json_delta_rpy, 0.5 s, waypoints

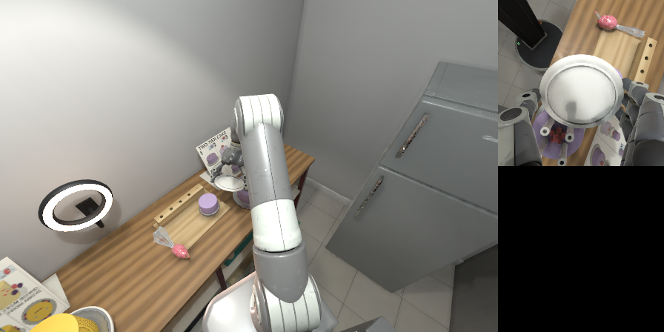R 596 -115 244, -19 34 -92, 78 63 7, 144, tips 0 -84 176, 30 77 178, 0 83 177, -30 78 179. Base. Camera 11 116 963, 62 -35 -70, -50 -87 0

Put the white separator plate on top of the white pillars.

{"arm": {"position": {"x": 22.4, "y": -78.2, "z": -4.3}, "rotation": {"roll": -16.6, "pitch": -7.7, "yaw": -10.5}, "grip": 0.85, "thumb": {"thumb_x": 0.0, "thumb_y": 15.4, "thumb_z": 3.4}, "index": {"index_x": 0.0, "index_y": -6.3, "index_z": 1.2}, "middle": {"middle_x": 0.0, "middle_y": -14.0, "middle_z": 4.0}, "ring": {"ring_x": 0.0, "ring_y": -5.0, "ring_z": 1.0}}}
